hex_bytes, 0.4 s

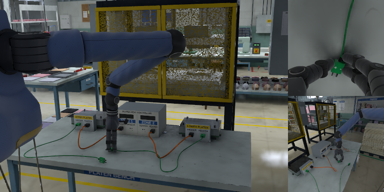R -186 676 1587, -4 100 0, -3 -1 -100, 16, tips 0 -15 177, 15 23 180, -15 24 178. Base. Camera 700, -1 24 97, 100 3 0

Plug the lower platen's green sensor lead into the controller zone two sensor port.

87377F5B38087D6961FD6800800800800800800800800800800800800
